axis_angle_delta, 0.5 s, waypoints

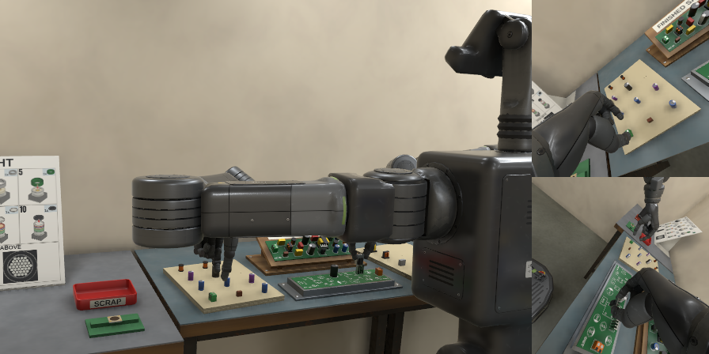R 436 13 883, 0 2 -100, -1 100 2, 5, tips 15 31 124, 16 59 125, 7 45 63, -10 43 56, -22 42 51. L 428 354 876, 0 -1 -100, -100 -7 0, 14, tips 15 -26 124, 16 -68 125, 6 -43 74, -10 -40 66, -21 -39 60. Camera -658 727 1301, 90 -38 -19, -38 -92 6

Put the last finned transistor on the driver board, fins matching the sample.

right position: -0.7 1.5 -0.6; rotation: 0.44 0.29 -0.85 0.8; gripper: 0.0; thumb: 0.2 1.6 -0.5; index: 0.2 -1.6 -0.6; middle: 0.0 0.0 0.0; ring: 0.0 0.0 0.0; little: 0.1 -0.1 0.0
left position: -0.2 1.7 -0.6; rotation: 0.15 0.05 0.99 2.1; gripper: 1.4; thumb: 0.0 0.0 0.0; index: 0.0 0.0 0.0; middle: 0.0 0.0 0.0; ring: 0.0 0.0 -0.1; little: 0.0 0.0 0.0
